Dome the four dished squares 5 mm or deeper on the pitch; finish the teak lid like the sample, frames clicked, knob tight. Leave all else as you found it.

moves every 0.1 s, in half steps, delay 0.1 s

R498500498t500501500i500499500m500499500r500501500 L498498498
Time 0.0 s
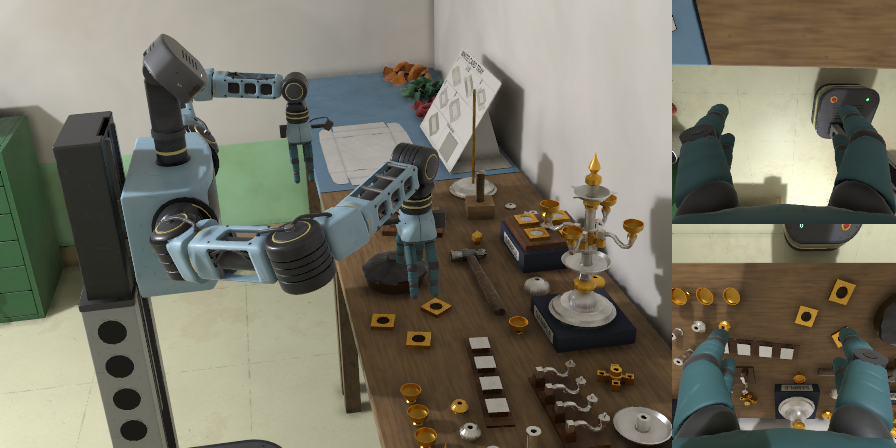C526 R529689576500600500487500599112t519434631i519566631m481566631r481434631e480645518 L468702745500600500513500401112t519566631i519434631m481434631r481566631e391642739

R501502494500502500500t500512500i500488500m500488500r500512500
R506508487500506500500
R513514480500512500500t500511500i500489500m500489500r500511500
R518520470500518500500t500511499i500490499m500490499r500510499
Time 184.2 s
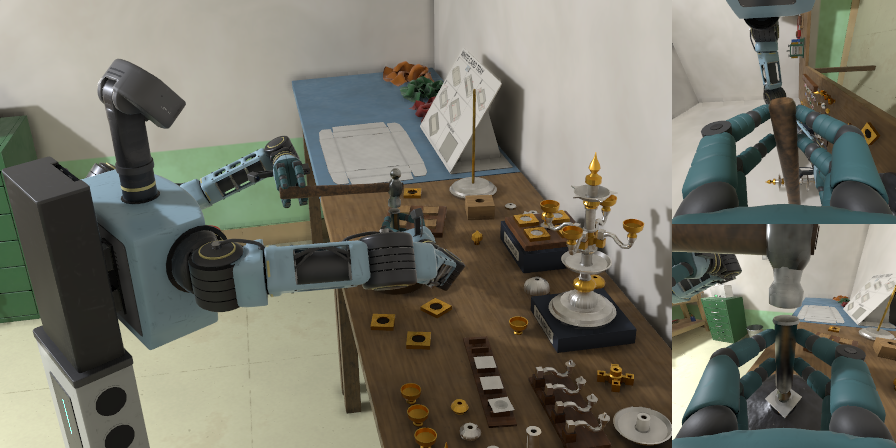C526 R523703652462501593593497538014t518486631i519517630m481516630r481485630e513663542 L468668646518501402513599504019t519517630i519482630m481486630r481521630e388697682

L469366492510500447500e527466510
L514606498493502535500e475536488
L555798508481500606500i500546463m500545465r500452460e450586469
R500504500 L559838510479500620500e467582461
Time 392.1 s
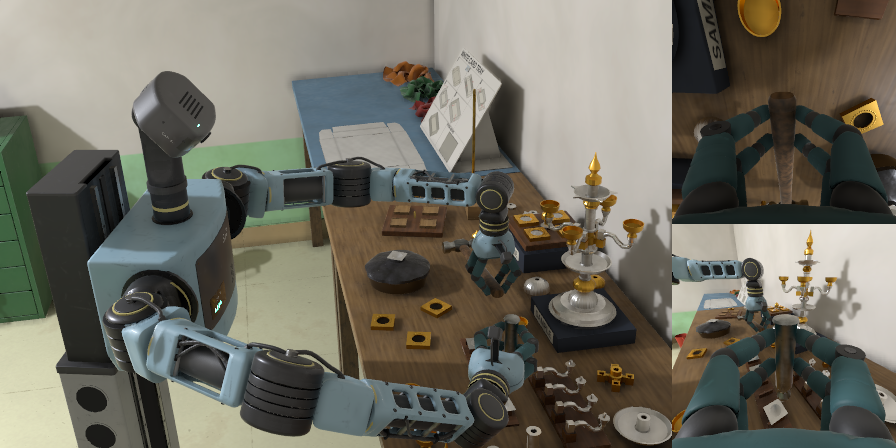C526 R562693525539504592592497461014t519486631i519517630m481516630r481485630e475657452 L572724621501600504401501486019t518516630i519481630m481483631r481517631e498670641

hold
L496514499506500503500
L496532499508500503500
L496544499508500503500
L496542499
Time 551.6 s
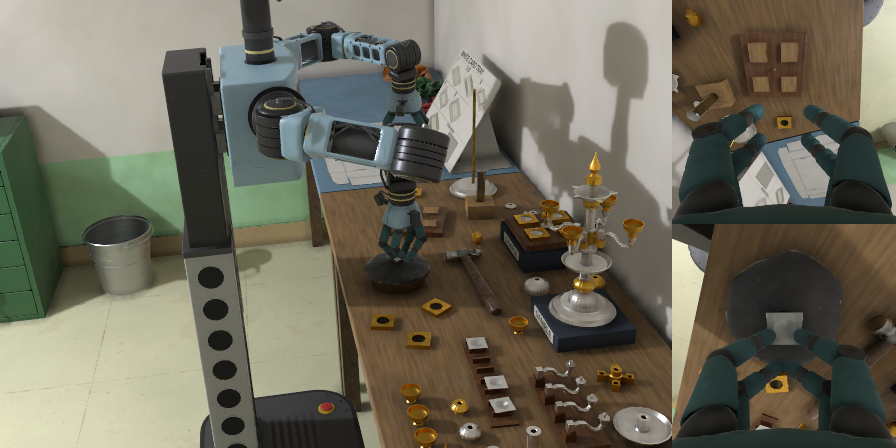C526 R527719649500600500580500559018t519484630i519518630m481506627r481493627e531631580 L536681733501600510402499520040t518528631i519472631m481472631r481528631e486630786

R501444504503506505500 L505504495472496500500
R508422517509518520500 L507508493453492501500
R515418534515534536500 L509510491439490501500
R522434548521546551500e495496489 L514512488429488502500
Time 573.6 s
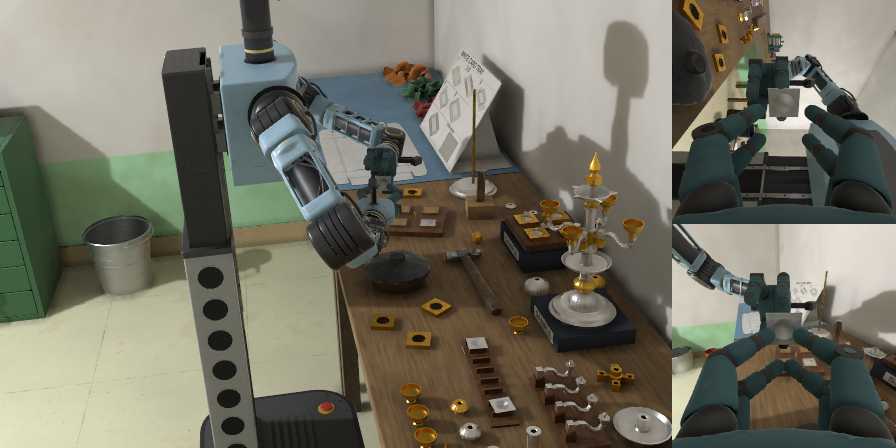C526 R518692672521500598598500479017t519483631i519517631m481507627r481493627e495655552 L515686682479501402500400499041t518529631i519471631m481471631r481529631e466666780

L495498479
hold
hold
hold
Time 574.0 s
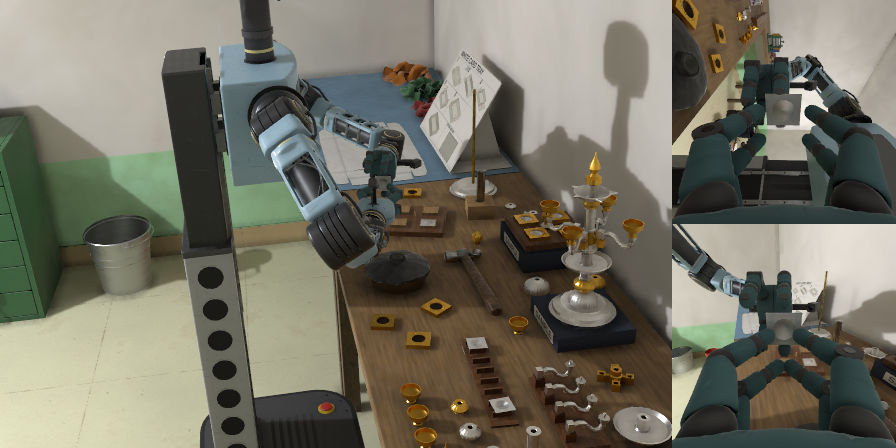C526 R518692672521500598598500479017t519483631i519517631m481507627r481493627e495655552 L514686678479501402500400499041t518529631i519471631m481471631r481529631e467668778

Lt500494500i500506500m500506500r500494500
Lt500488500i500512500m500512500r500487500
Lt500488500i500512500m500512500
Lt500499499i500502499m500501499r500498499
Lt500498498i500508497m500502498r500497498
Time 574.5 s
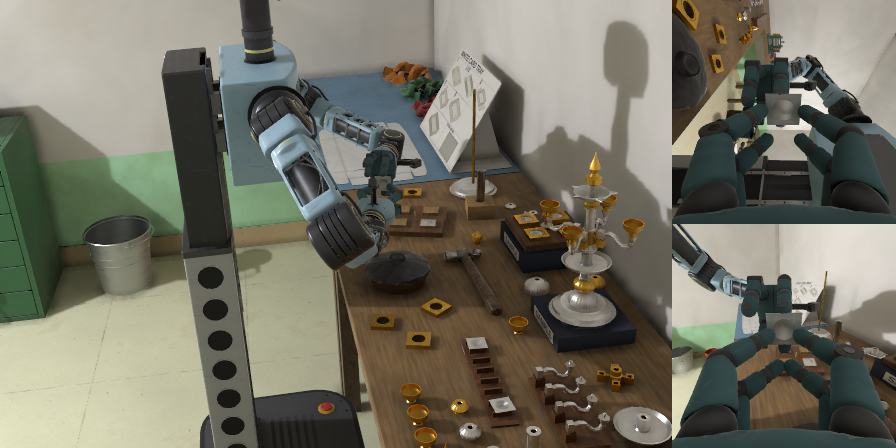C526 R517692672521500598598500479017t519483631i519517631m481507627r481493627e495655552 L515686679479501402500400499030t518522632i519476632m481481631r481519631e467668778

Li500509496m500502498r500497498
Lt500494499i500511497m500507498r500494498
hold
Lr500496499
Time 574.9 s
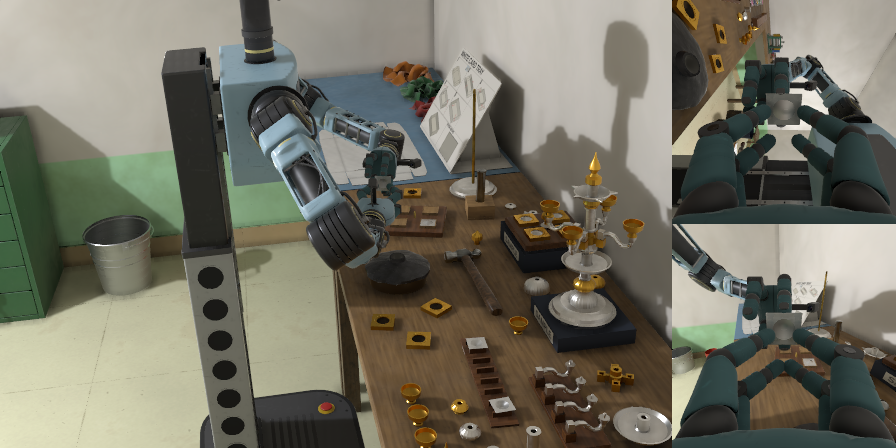C526 R517692672521500598598500479017t519483631i519517631m481507627r481493627e495655552 L515686679479501402500400499023t518520630i519481630m481484629r481516629e467668778

L496500497t500495499i500507498m500504499r500496499
Lt500496499i500508498m500504499r500495499
Lt500495498i500509497m500505498r500495498
Lt500494498i500511497m500505498r500495498
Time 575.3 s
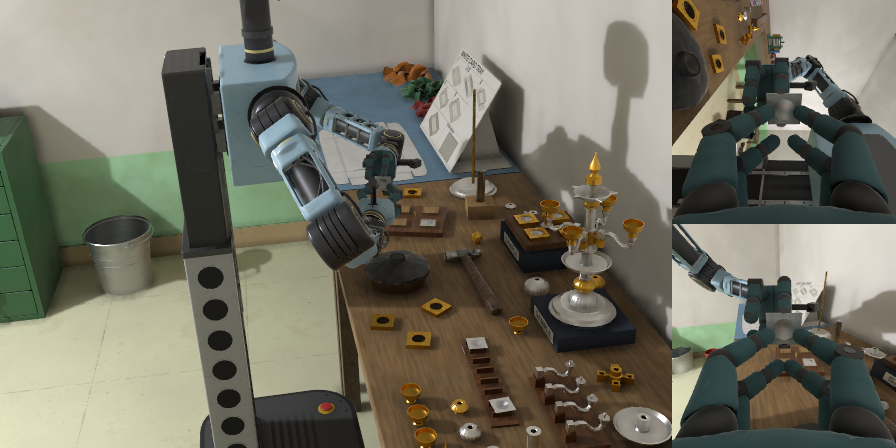C526 R517692672521500598598500479017t519483631i519517631m481507627r481493627e495655552 L515686679479501402500400499018t518517630i519483630m481489628r481511628e467667778

L498500500r500496498
Lm500503499
hold
R498498502
hold
Li500511496m500501500r500499500
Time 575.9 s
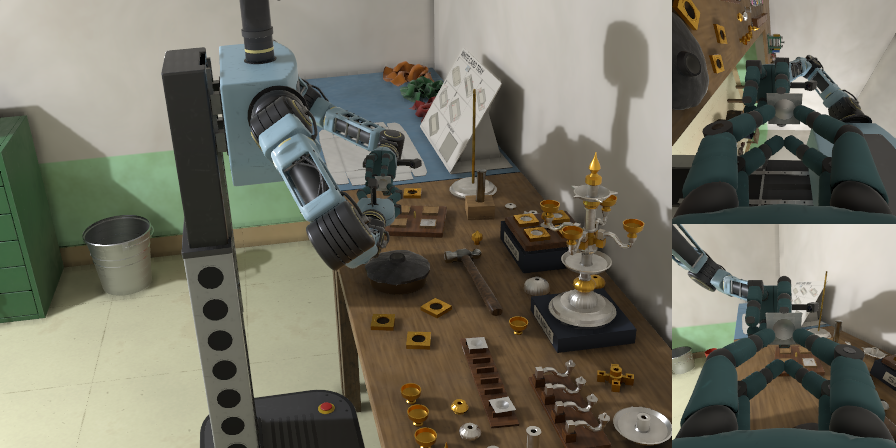C526 R517692672521500598598500479017t519483631i519517631m481507627r481493627e495655552 L515686679479501402500400499018t518517630i519483630m481493626r481507627e467667778

Lt500497499i500506498m500496502r500504502
Lt500503501i500498500m500488504r500511504
Lt500506501i500493501m500484504r500516504
Lt500507501i500492501
Lt500507501i500491501
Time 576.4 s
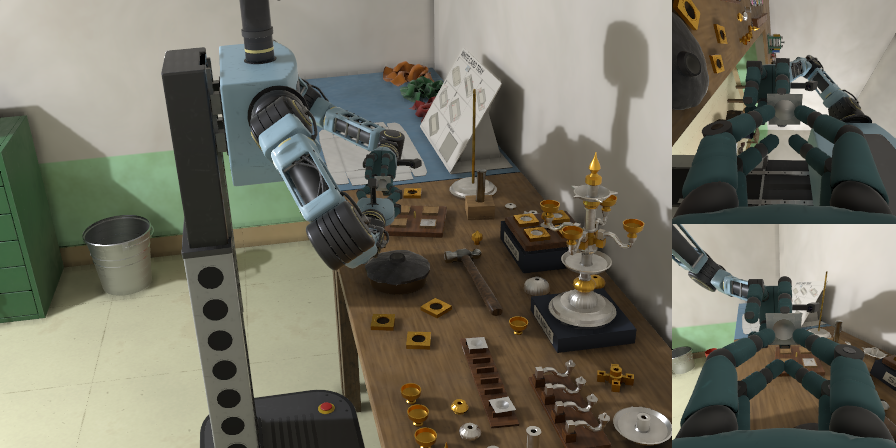C526 R517692672521500598598500479017t519483631i519517631m481507627r481493627e494655552 L515686679479501402500400499021t518519630i519482630m481484630r481516630e467667778

Li500493501
L498498500
R498500500 Lt500499500i500500501
Li500502500
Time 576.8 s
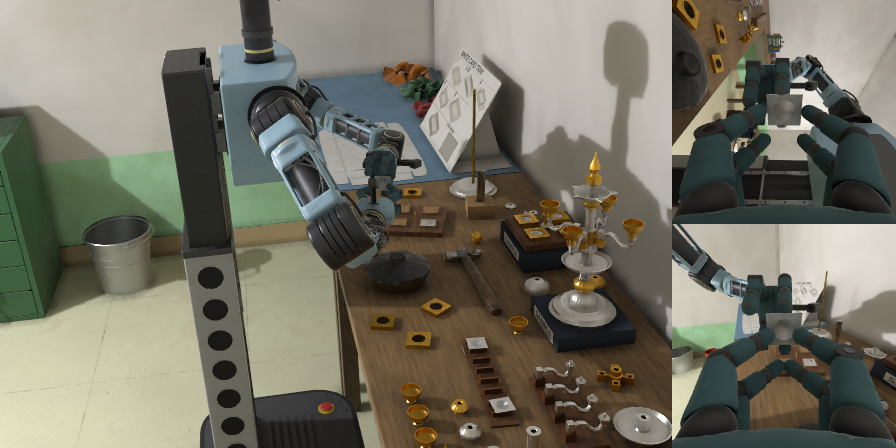C526 R517692672521500598598500479017t519483631i519517631m481507627r481493627e495655552 L515686679479501402500400499036t518526631i519473631m481477631r481523631e467668778

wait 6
Lt500493500i500507500m500504500r500493500
Lt500489500i500511500r500490500
Lt500498500i500500499m500504500r500495500
Lt500503499i500498499m500504500r500495500
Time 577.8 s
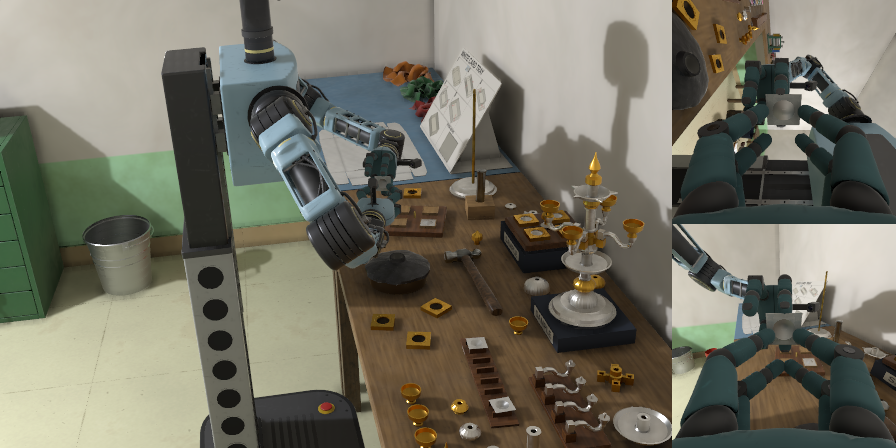C526 R517692672521500598598500479017t519483631i519517631m481507627r481493627e494655552 L515686679479501402500400499027t518520631i519478632m481479631r481519631e467667778

Lm500504500
Lt500504500m500504500
Lt500499500i500502500m500501500
Lt500494499i500508498m500505498r500494497
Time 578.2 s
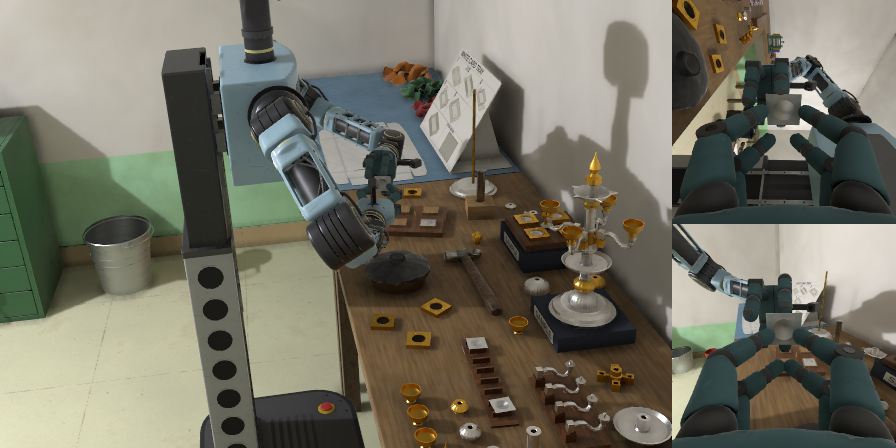C526 R517692672521500598598500479017t519483631i519517631m481507627r481493627e495655552 L515686679479501402500400499031t518523631i519476631m481484631r481514631e467668778

Li500509498m500506498r500493497
Lt500495499
Lt500495499i500507498m500505498r500495498
Lt500496499i500507498m500505498r500495498
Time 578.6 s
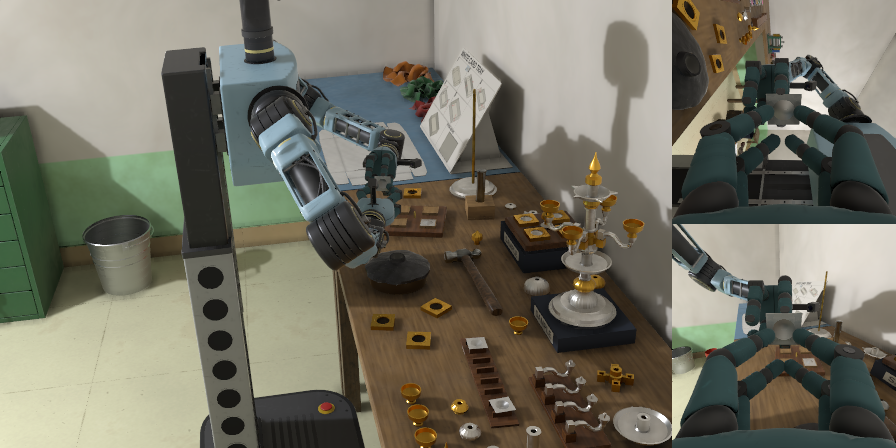C526 R517692672521500598598500479017t519483631i519517631m481507627r481493627e494655552 L515686679479501402500400499019t518517630i519482629m481489629r481508628e467667778

Lt500495499i500508498m500505498r500495498
Lt500495498i500509497m500505498r500495498
Lt500494498i500511497m500505498r500495498
Rt500507498i500489496m500499500r500501500 Lm500505498r500495498
Rt500500499i500498498m500508502r500492502
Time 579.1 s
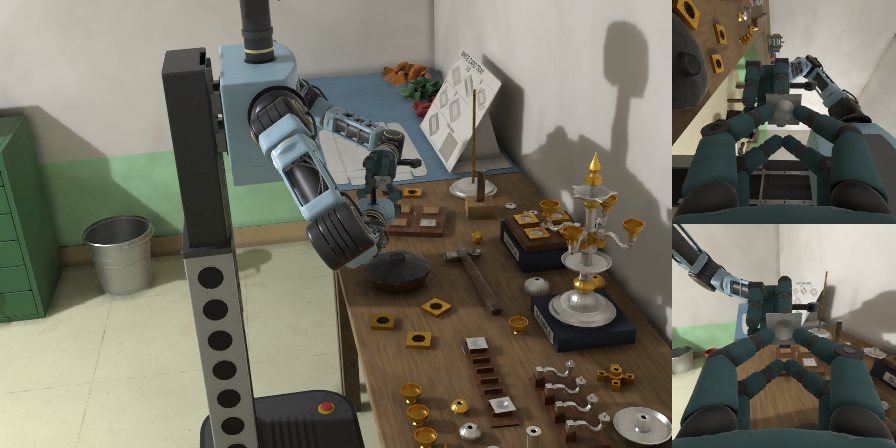C526 R517692672521500598598500479017t519483631i519517631m481507627r481493627e494655552 L515686679479501402500400499018t518517630i519482630m481492628r481505627e467667778

Rt500493500i500507500m500517504r500483504
Rt500491501i500509501m500518504r500482504
Rt500491501i500511501
Rt500493501m500507501r500493501
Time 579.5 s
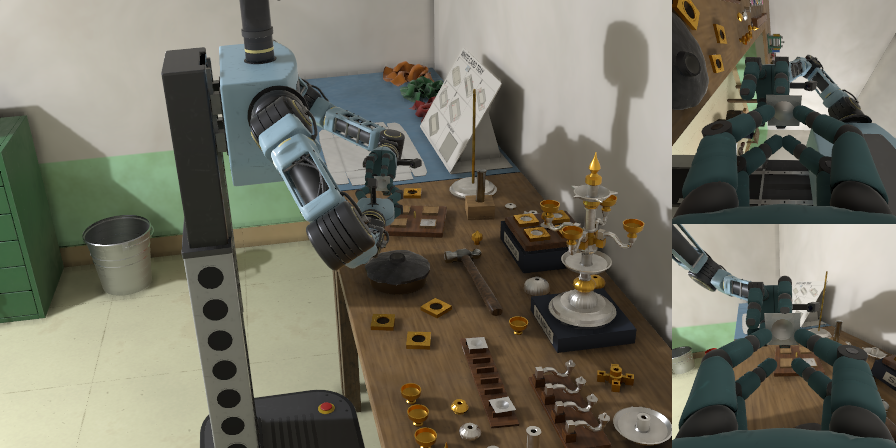C526 R517692672521500598598500479022t519480630i519518630m481516630r481484630e495655552 L515686679479501402500400499018t518517630i519483630m481492628r481505627e467667778

Rt500497500i500503500
Rt499500500
Ri500499500
Rt500501500
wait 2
R494500471498500498500t500497500i500503500m500503500r500497500 L504506527510506499500
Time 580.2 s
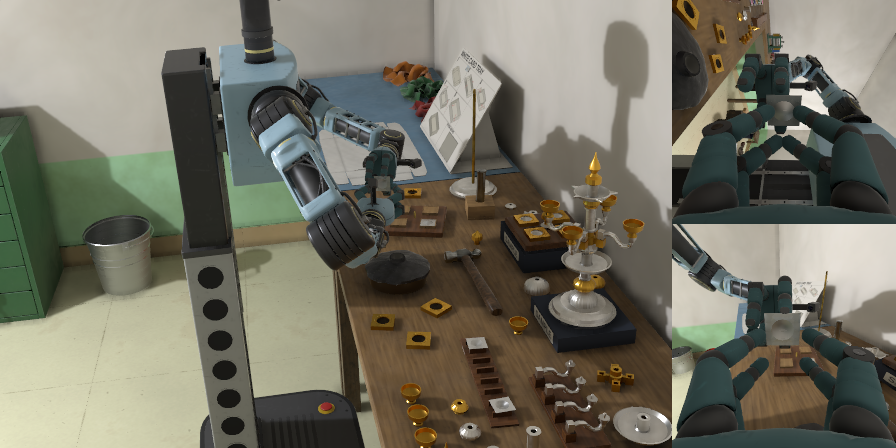C526 R517692672521500598598500479036t519474631i519526631m481526631r481474631e495655552 L515686679479501402500400499018t518517630i519483630m481492628r481505627e467668778

R492502442493500491500 L509514550521514497500
R500508411480496471500 L515526565537524495500
R513514397463492448500 L515536563549530493500
R528520399452486428500 L516544559560530492500
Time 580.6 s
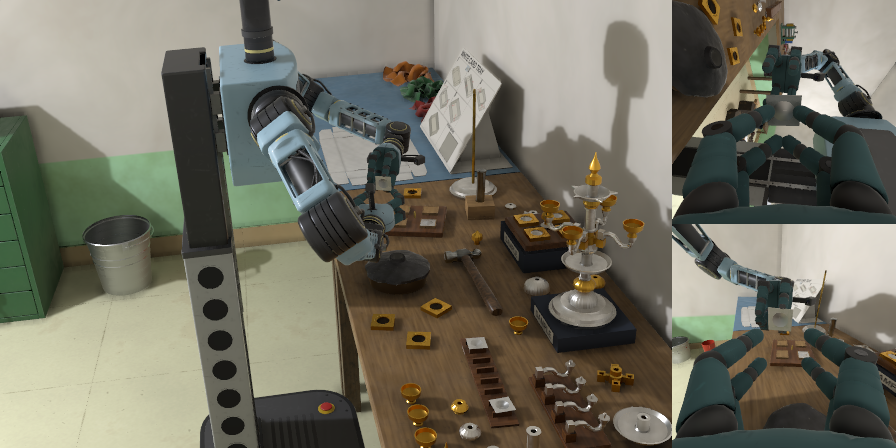C526 R517693662520504598597489480041t519471631i519529631m481528631r481472631e492648548 L516689686471514405498401486018t518517630i519483630m481492628r481505627e470664780

R539524409443482419500 L516546555564528491500
R544526419441478415500 L514546555568524488500
R547524424441472415500 L514546555571520486500
R545524424441466415500 L512546554571514482500
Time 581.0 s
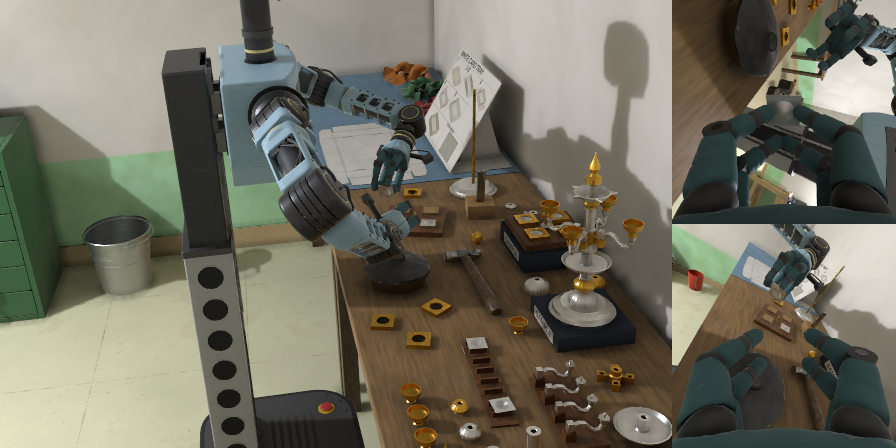C526 R523697647517527595582443501042t519471631i519529631m481529631r481471631e485635543 L519698696459548422488413453018t518517630i519483630m481492628r481505627e478659780

R545526424441460417500 L513546552572508480500
R545526424443456419500 L511544550570502476500
R545526424442450423500 L511544550569496471500
R545526424444444427500 L509546550565492467500
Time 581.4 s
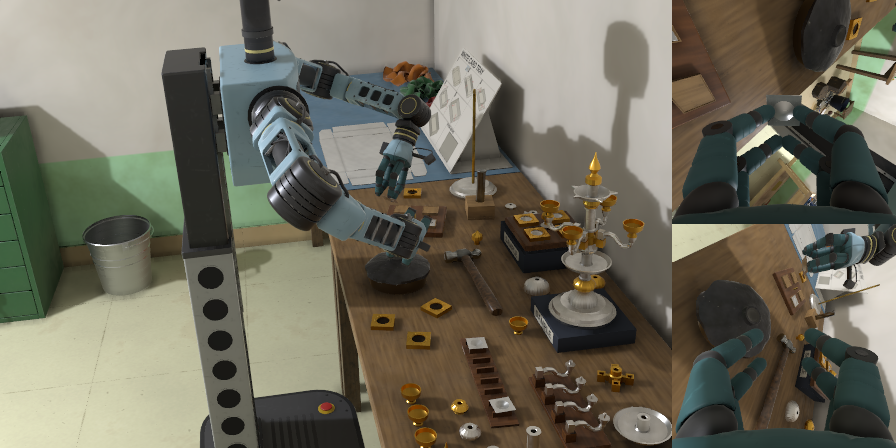C526 R531702634515550586543419540042t519471631i519529631m481529631r481471631e482629541 L521707706463579451477441422018t518517630i519483630m481492628r481505627e482654781

R545526424443440431500 L509546550564488465500
R545528424445434436500 L509546548560484462500
R545528426446430438500 L508542544556482461500
R545528426448424442500 L507536537546484464500
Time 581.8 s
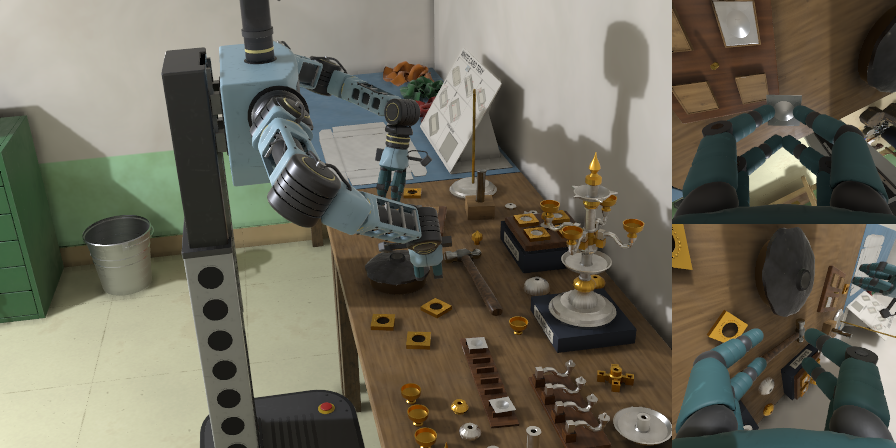C526 R539707620511570571490430571042t519471631i519529631m481529631r481471631e481628541 L523715715484597482475478406018t518517630i519483630m481492628r481505627e482652782

R545526428449420446500 L504526529533488470500
R545526428448416452500 L502516516519492482500e502498500
R545526428449414458500 L499506508509496491500
R545528428451410463500
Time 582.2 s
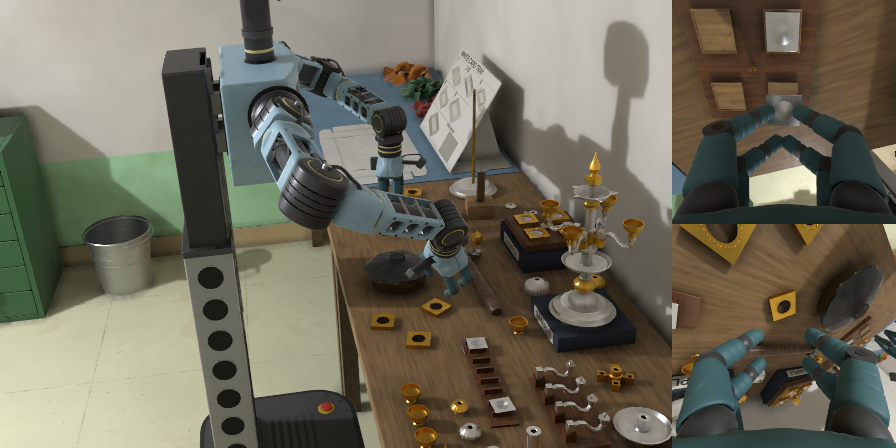C526 R547712607507586551439463570042t519471631i519529631m481529631r481471631e485630542 L525720720500600500481500402018t518517630i519483630m481492628r481505627e482652782

R545528428454408469500
R542528429455406475500
R540524433458410480500
R534520446464422485500e540514518
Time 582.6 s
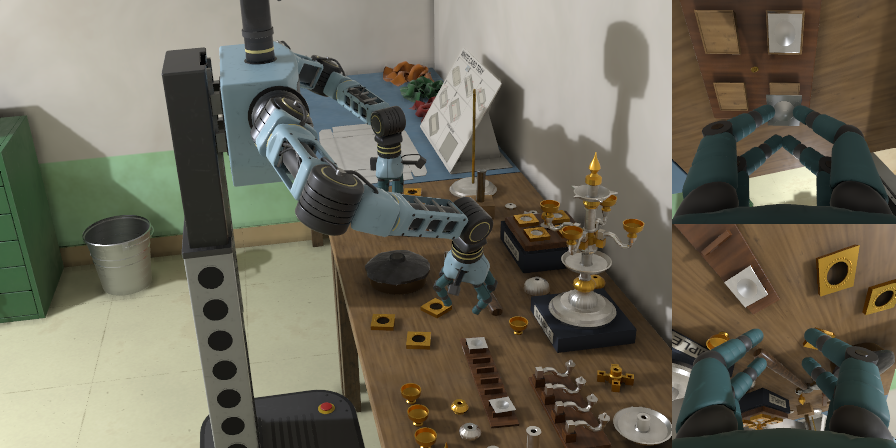C526 R555717594501596529406491533042t519471631i519529631m481529631r481471631e491634544 L525720720500600501481501402018t518517630i519483630m481492628r481505627e482652782

R524516459473440490500
R513510478483464494500
hold
R498500498496494499500
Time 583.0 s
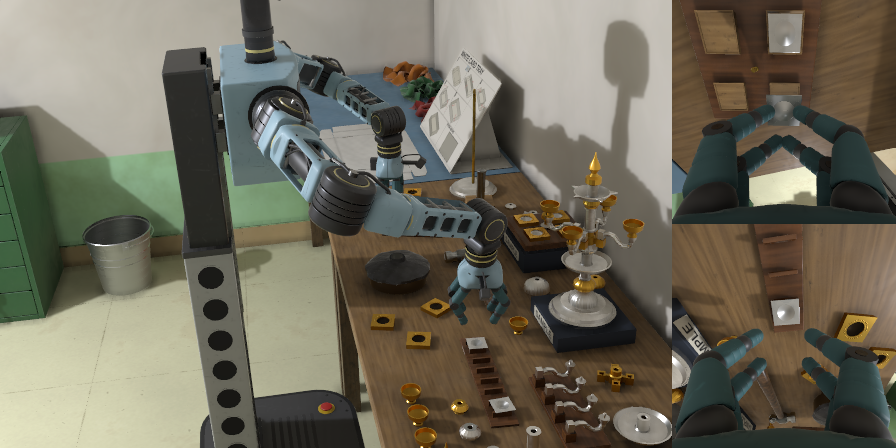C526 R560720587500599515400500502042t519471631i519529631m481529631r481471631e496636547 L525720720500600501481501402018t518517630i519483630m481492628r481505627e482652782

hold
hold
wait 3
R497498504 L498500502
hold
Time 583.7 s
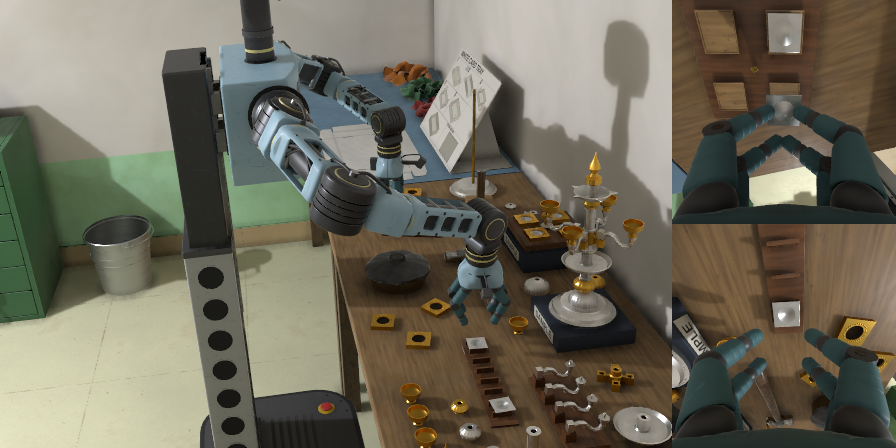C526 R560720587500599514400500501042t519471631i519529631m481529631r481471631e496636547 L525720720500600501481501402018t518517630i519483630m481492628r481505627e482652782

hold
L498500502
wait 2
R496514499500496498500
R492528497500494498500
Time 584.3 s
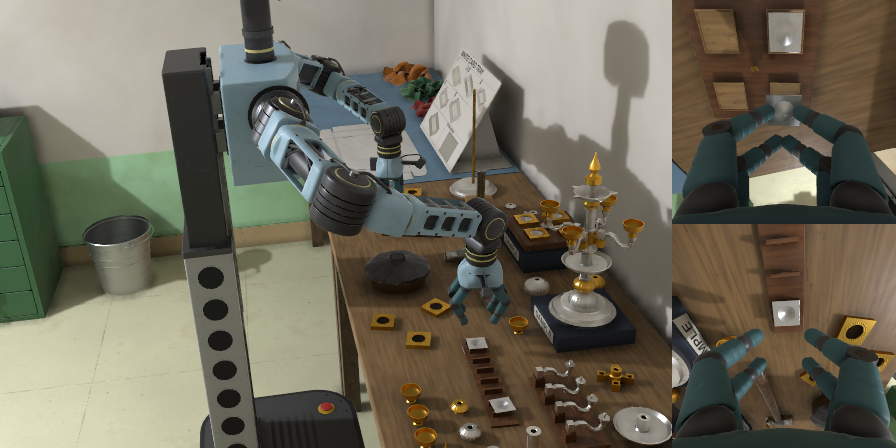C526 R559720587500599514400500501042t519471631i519529631m481529631r481471631e497636547 L525720720500600501481501402018t518517630i519483630m481492628r481505627e482652782

R492544497500492498500
R494550499
R494548501500496500500
R495538503
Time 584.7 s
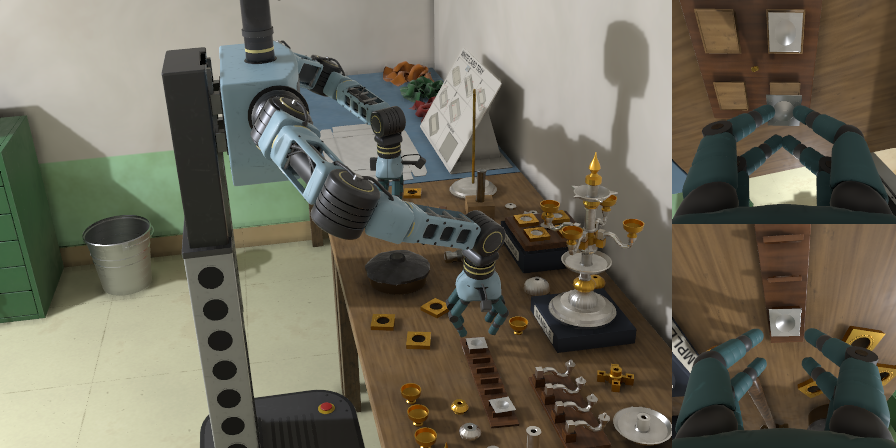C526 R559727587500599514400500497042t519471631i519529631m481529631r481471631e497638547 L525720720500600501481501402018t518517630i519483630m481492628r481505627e482652782

R497522504
R497510504
R498502502
hold
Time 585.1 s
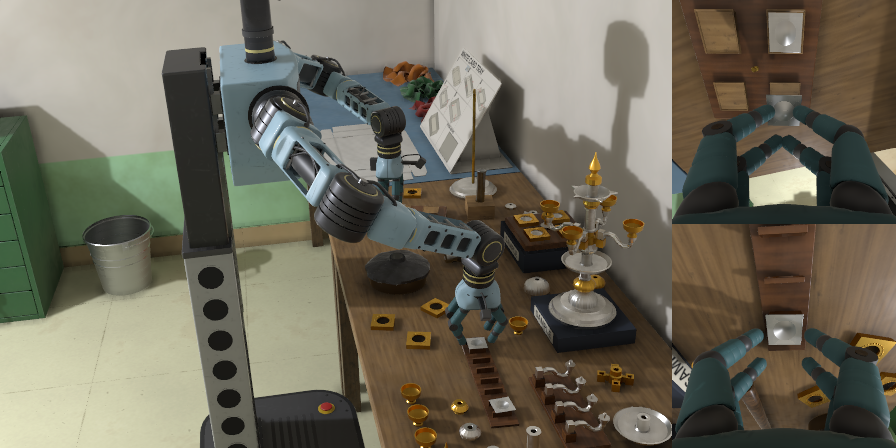C526 R558731587499599514400500496042t519471631i519529631m481529631r481471631e499640549 L525720720500600501481501402018t518517630i519483630m481492628r481505627e482652782

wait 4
R500498500
hold
hold
hold
Rt500506500i500495500m500494500r500506500
Rt500512500i500488500m500488500r500512500
Rt500512500m500488500r500513500
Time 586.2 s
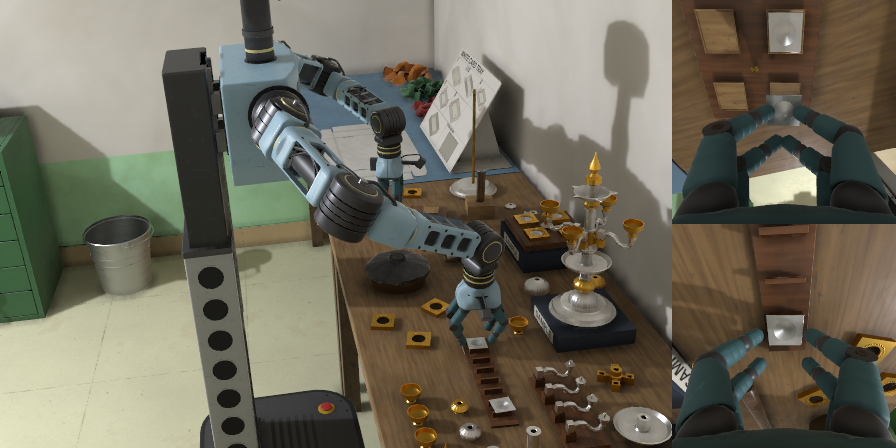C526 R559731587500599514400500496040t519472631i519528631m481528631r481472631e499640549 L525720720500600501481501402018t518517630i519483630m481492628r481505627e482652782

Rt500505500m500494500r500506500
Rt500499500i500502500m500494500r500506500
Rt500505498i500494498m500495498r500504498
Rt500509497i500490497m500492497r500508497
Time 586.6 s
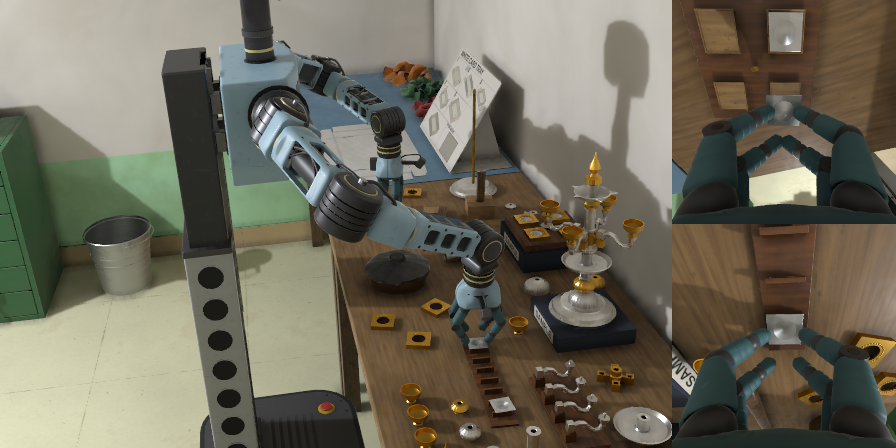C526 R559731587500599514400500496029t519478632i519523632m481517631r481483631e499640549 L525720720500600500481501402018t518517630i519483630m481492628r481505627e482652782

hold
Ri500490497
Rt500505499i500492498m500496499r500504499
Ri500491497m500496498r500504498
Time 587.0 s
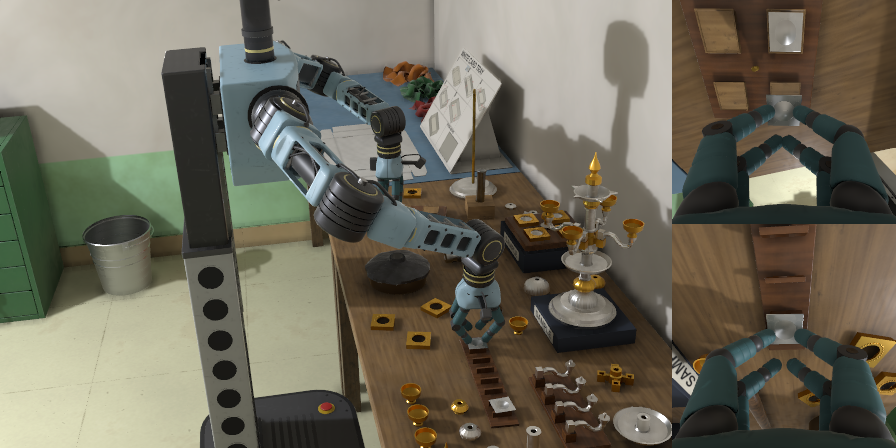C526 R559731587500599514400500496019t519484630i519518630m481510629r481490629e499640549 L525720720500600500481501402018t518517630i519483630m481492628r481505627e482652782

Rt500506498i500490497m500495498r500505498
Rt500507498i500488496m500496498r500505498
R498490500t500508497i500487496m500496498
R498468500
